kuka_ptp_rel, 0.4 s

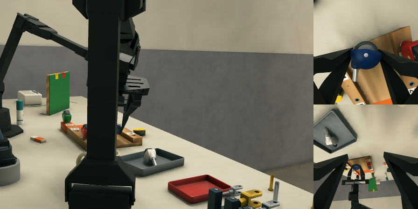R joints 56 -2 108 16 49 -28, 261 -91 987, 7 48 -88, -97 23 5, 66. L joints 42 24 89 10 65 99, 382 137 881, -7 -14 -99, -87 49 -1, 46. Camera -168 -961 1190, 54 83 -18, 84 -54 5

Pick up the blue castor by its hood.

R: PTP_REL {A1 0.00, A2 0.01, A3 -0.02, A4 0.01, A5 -0.06, A6 0.00}
L: PTP_REL {A1 5.03, A2 -2.69, A3 4.45, A4 0.51, A5 -4.17, A6 10.49}
L: GRIP(41.3)
